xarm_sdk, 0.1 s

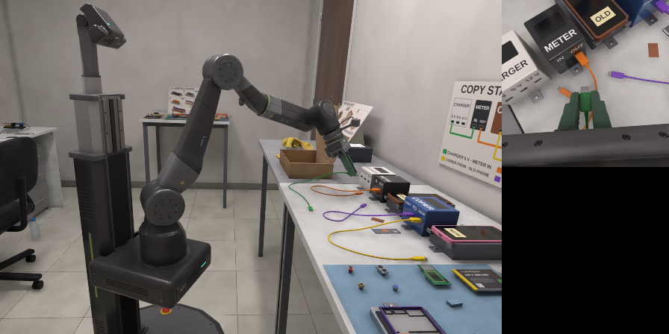R 598 320 90, 55 -7 -83, -13 -99 0, 15. Base. Camera 596 -755 382, -31 91 -27, 94 33 4
arm.set_servo_cartesian([598.5, 319.8, 89.9, 179.8, -33.8, -7.4])
arm.set_gripper_position(114)
base.move(0.0, 0.0, 0.0)

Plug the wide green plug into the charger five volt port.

arm.set_servo_cartesian([605.5, 355.9, 90.0, 179.8, -33.8, 6.1])
arm.set_gripper_position(0)
base.move(-0.2, -0.1, 0.0)
